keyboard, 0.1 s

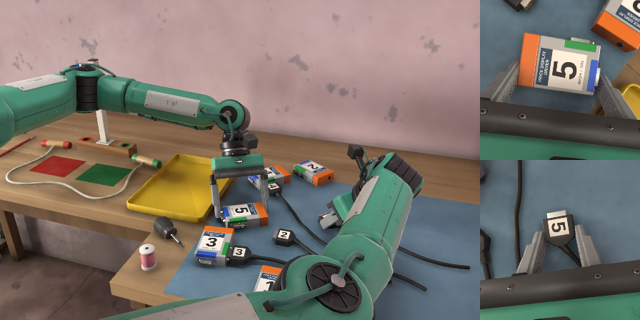R 205 526 740, -30 79 53, 86 -1 50, 39. L 6 525 776, 10 86 -49, -98 0 -20, 96. Camera 544, 0 46 89, 100 0 0

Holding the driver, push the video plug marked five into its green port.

R> x11 L> x12
